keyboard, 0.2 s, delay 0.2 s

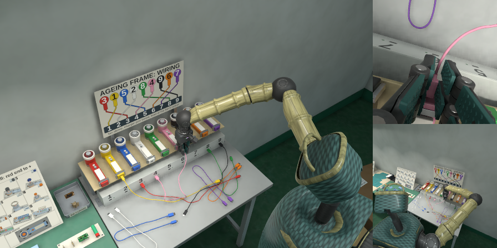R 11 1322 1213, -2 100 4, -82 1 -57, 12. Camera 1464, 1 68 73, 100 -2 0

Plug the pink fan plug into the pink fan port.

> z14
